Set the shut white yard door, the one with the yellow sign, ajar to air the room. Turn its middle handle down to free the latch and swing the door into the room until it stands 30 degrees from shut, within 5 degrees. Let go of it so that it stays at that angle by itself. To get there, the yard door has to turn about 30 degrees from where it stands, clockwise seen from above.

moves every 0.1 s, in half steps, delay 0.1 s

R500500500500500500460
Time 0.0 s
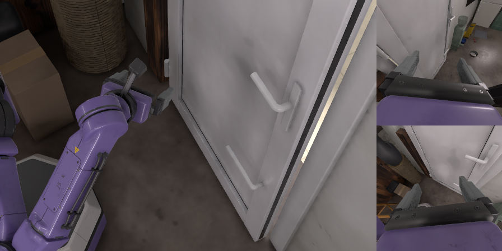C559 R482727411530558575592503461094e422748321 L426726563577542453442517421094e311733562

R515516511502492496460
R536540527506478492474
R561560545506466487500
R576568551505464485500
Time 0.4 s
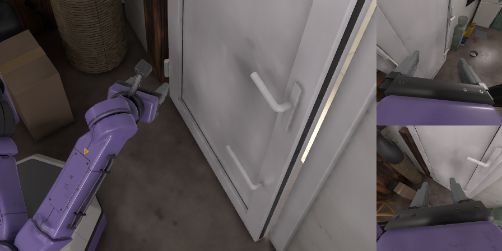C559 R485731414526556579595501468051e422748321 L426726563577542453442517421094e311733562

R584566557500466480500
R588560559495470476500
R590554562490472474500
R593550561485476474500
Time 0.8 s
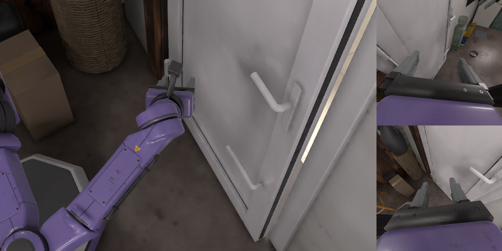C559 R500743424515554583599489489051e432739323 L427726563577543453442517421094e311733562

R596548560481480474500
R598546559475484473500
R594542555470488473500
R589540551468490474500
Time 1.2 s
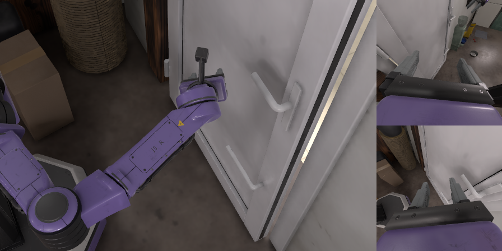C559 R517752435513563577596473505051e447719333 L426726563577542453442517421094e311733562

R579536544465494476500
R572532539462496477500
R564530533461498478500
R558528526461498480500
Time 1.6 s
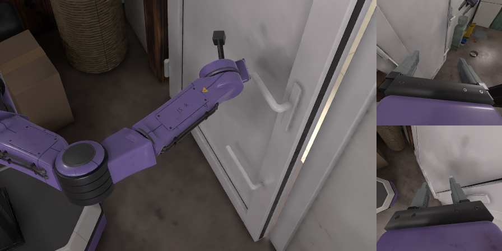C559 R531758443520576562591463517051e458707350 L426726563577542453442517421094e311733562

R550528520460500482500
R545526516459502484500
R539524511458502486500
R536522507457502487500
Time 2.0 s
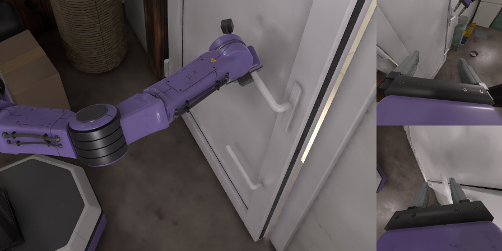C559 R541763446527586542587459527051e464701366 L426726563577542453442517421094e311733562

R529522504457502487500
R526524501457502489500
R521524496457504489500
R518522495456504491500
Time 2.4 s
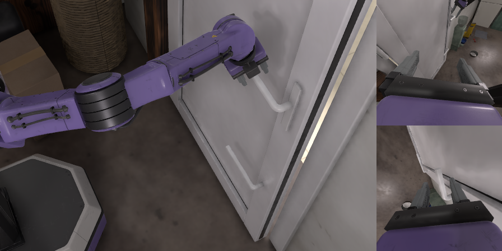C559 R546768447534592519585462537051e465698381 L426726563577542453442517421094e311733562

R512516497466504493500
R505508498480502495500
hold
R499500497
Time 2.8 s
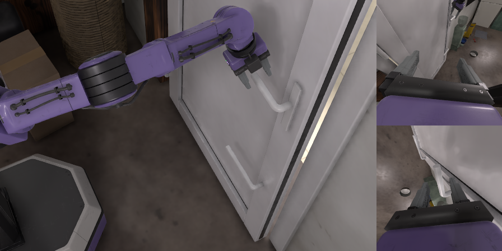C559 R548770447537593500584466542051e466698393 L426726564577542453442517421094e311733562

hold
hold
R510520502
R523552502
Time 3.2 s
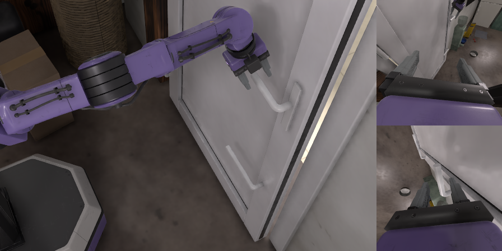C559 R548770446538593500584466542051e466698393 L426726563577542453442517421094e311733562

R532576501
R535578500
R524556500
R512530499
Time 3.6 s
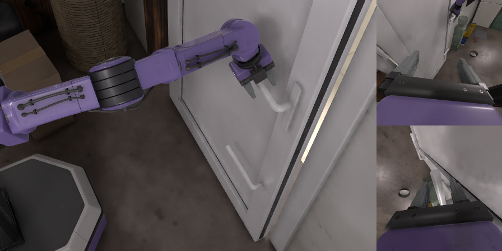C559 R553783446537593500584466542051e469706397 L427726563577543453442517421094e311733562

hold
hold
hold
R502500501500500500460
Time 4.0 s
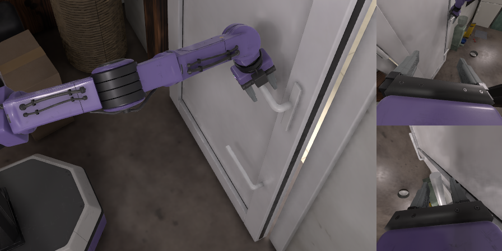C559 R554785446538593500584466542051e469709398 L426726563577542453442517421094e311733562

R502500501500500500460
R500500500500500500461
hold
hold
R501504498495500498500
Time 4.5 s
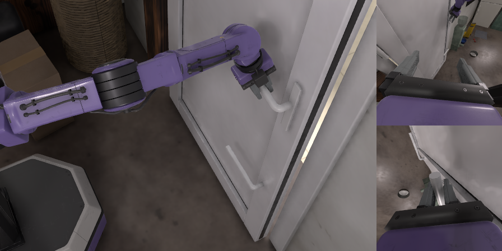C559 R554785446537593500584466542024e469709398 L426726563577542453442517421094e311733562

R502510496484498491500
R506520492472498485500
R508526488463498481500
R508528486459498479500
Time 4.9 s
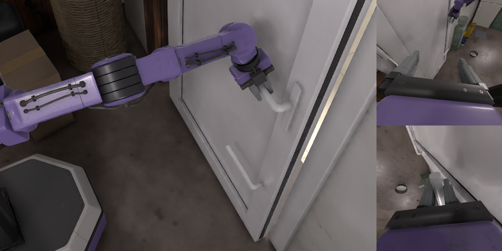C559 R554787446543590490582466545024e469709401 L426726563577542453442517421094e311733562

R510528483459498479500
R511528481458498481500
R512526477458498481500
R509524475460498482500
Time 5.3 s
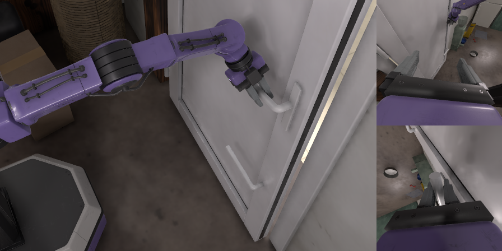C559 R556791443554578469578468553024e467712412 L426726564577542453442517421094e311733562

R503522473465498484500
R489516471474500490500
R468512468486504496500e491478511
R442510463495508502500e488452503
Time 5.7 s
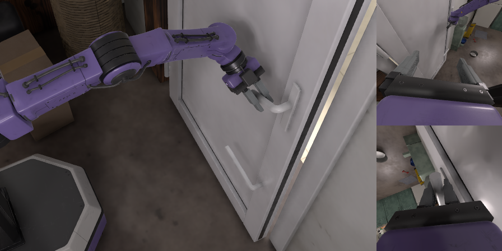C559 R556793440561565455576471559024e465717419 L427726564577542452442517421094e311733562

R419508457498514504500e485438495 L498496495
R396508453500518504500
R381506453504520506500
R369502459513520510500
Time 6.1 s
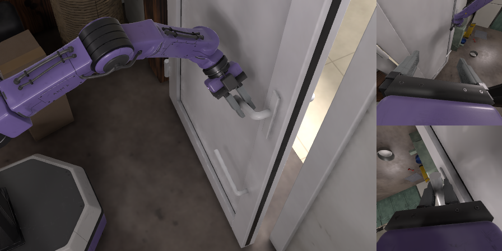C559 R541793435557565450580470552024e462706419 L426726564577542452442517421094e311733562

R366498466521522512500
R365494474529522513500
R364494481530522511500
R364492485532522512500e471434437
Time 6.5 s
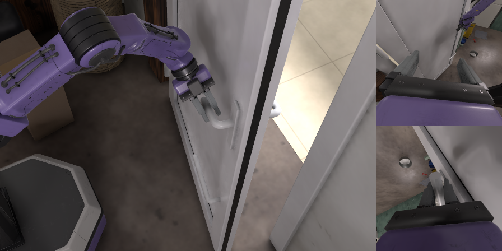C559 R517791431547575454587467537024e457691412 L426726564577542452442517421094e311733562

R364492490531520509500
R364490496533520508500
R364488500532520508500
R369486505532520506500
